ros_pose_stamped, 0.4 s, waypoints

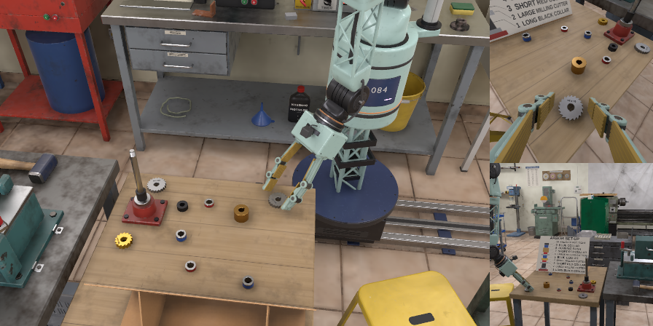R 544 -469 34, 25 -57 -79, -92 -40 0, 78. Base. Camera 1429 -724 994, -73 13 -68, 17 99 0
pose: {position: {x: 0.5438, y: -0.4694, z: 0.0336}, orientation: {x: 0.790, y: -0.518, z: 0.273, w: 0.179}}
gripper: {position: 0.0781}
base: {forward: 0.0000, left: 0.0000, turn_left: 0.000}

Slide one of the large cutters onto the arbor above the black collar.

pose: {position: {x: 0.5431, y: -0.4691, z: 0.0319}, orientation: {x: 0.790, y: -0.519, z: 0.273, w: 0.177}}
gripper: {position: 0.0381}
base: {forward: 0.0000, left: -0.0001, turn_left: 0.000}
